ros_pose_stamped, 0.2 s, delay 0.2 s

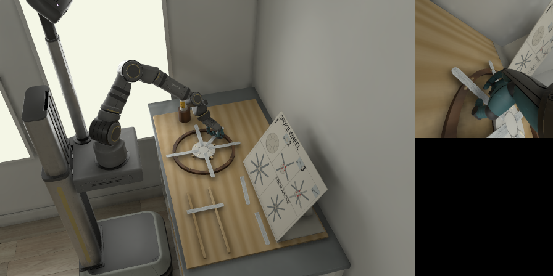R 533 58 22, 0 0 -100, 69 -73 -1, 15, tips 14 20 91, 14 58 92, 5 36 60. Base. Camera 199 -1287 1330, 16 71 -69, 97 -23 -2
pose: {position: {x: 0.5331, y: 0.0577, z: 0.0216}, orientation: {x: -0.930, y: -0.368, z: 0.001, w: 0.003}}
gripper: {position: 0.0146}
thumb: {thumb_x: 0.0142, thumb_y: 0.0200, thumb_z: 0.0908}
index: {index_x: 0.0145, index_y: 0.0583, index_z: 0.0917}
middle: {middle_x: 0.0053, middle_y: 0.0362, middle_z: 0.0603}
base: {forward: 0.0000, left: 0.0000, turn_left: 0.000}

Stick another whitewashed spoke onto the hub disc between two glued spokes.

pose: {position: {x: 0.5361, y: 0.0360, z: 0.0551}, orientation: {x: -0.913, y: -0.407, z: -0.013, w: -0.002}}
gripper: {position: 0.0148}
thumb: {thumb_x: 0.0144, thumb_y: 0.0194, thumb_z: 0.0908}
index: {index_x: 0.0144, index_y: 0.0584, index_z: 0.0916}
middle: {middle_x: 0.0053, middle_y: 0.0362, middle_z: 0.0619}
